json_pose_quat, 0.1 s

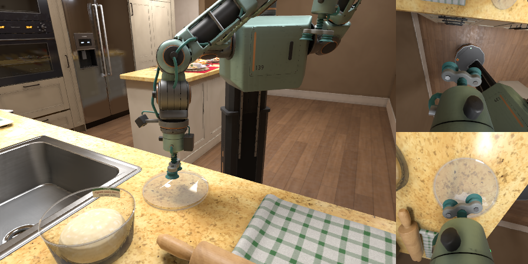R 487 -447 50, 11 -6 -99, -94 32 -12, 40. L 453 -74 342, -2 -11 -99, -82 -56 7, 40. Camera 1032 -510 369, -91 21 -37, 23 97 -2
{"right": {"position": [0.487, -0.447, 0.050], "rotation": [0.024, -0.582, 0.811, -0.057], "gripper": 0.040}, "left": {"position": [0.453, -0.074, 0.342], "rotation": [0.051, 0.884, -0.465, 0.017], "gripper": 0.040}}

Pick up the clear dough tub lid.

{"right": {"position": [0.488, -0.447, 0.033], "rotation": [0.003, -0.584, 0.812, -0.019], "gripper": 0.000}}
